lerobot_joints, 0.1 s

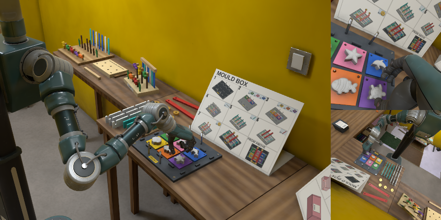R joints -35 44 39 121 36 -71 32, 347 -484 69, 1 0 -100, 84 -55 1, 39, tips 15 20 124, 24 73 125, 6 74 125, -10 40 66, -22 39 60. Torso joints 706. Base. Camera -521 -1031 833, 71 50 -50, 59 -81 2
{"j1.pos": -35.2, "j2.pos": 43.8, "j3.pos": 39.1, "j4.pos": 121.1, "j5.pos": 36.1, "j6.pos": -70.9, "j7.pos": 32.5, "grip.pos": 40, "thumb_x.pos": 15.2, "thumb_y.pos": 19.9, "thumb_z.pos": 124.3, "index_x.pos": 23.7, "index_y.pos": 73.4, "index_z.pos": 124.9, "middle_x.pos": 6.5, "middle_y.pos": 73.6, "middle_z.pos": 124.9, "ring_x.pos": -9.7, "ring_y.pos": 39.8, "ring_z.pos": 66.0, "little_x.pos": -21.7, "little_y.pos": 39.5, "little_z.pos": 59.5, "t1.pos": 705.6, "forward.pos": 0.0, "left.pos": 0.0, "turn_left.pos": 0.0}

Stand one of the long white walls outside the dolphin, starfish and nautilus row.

{"j1.pos": -35.1, "j2.pos": 47.3, "j3.pos": 35.7, "j4.pos": 124.0, "j5.pos": 41.3, "j6.pos": -68.5, "j7.pos": 27.1, "grip.pos": 19, "thumb_x.pos": 15.2, "thumb_y.pos": 30.9, "thumb_z.pos": 124.3, "index_x.pos": 23.7, "index_y.pos": 62.4, "index_z.pos": 124.9, "middle_x.pos": 6.5, "middle_y.pos": 62.6, "middle_z.pos": 124.8, "ring_x.pos": -9.8, "ring_y.pos": 40.1, "ring_z.pos": 65.7, "little_x.pos": -21.5, "little_y.pos": 39.5, "little_z.pos": 59.3, "t1.pos": 706.9, "forward.pos": -0.3, "left.pos": -0.1, "turn_left.pos": 0.0}
